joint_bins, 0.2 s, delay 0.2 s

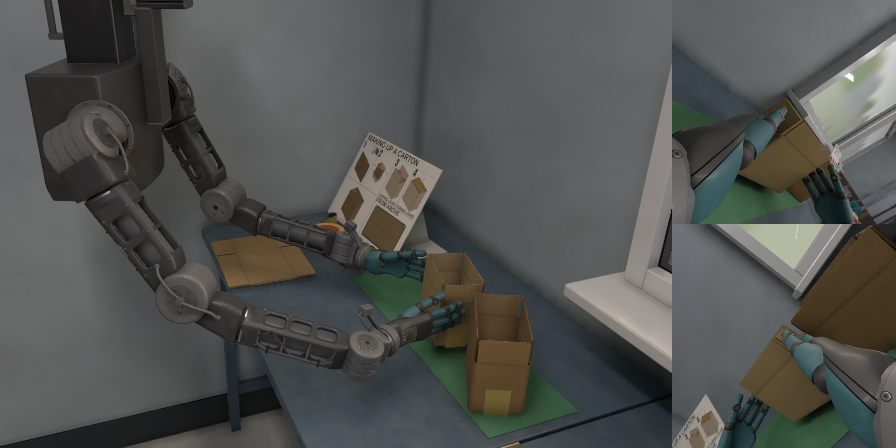R joints 29 11 -7 47 112 -55 -16, 662 -129 932, 1 100 -1, 100 -1 -2, 30, tips 56 104 74, 26 144 96, 4 155 100, -18 145 97. L joints 20 -1 -15 60 110 -30 -18, 649 -19 926, 18 -98 0, -98 -18 3, 28, tips 55 -104 75, 27 -143 98, 5 -151 104, -18 -145 97. Torso joints 430. Base. Camera 543 -1333 1652, -4 91 -41, 100 4 1

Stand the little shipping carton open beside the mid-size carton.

128 123 132 123 130 134 120 43 128 128 128 128 128 129 128 128 128 128 130 125 136 130 123 112 148 127 111 34 128 128 128 128 128 128 128 127 127 128 128 128 127 128 128 128
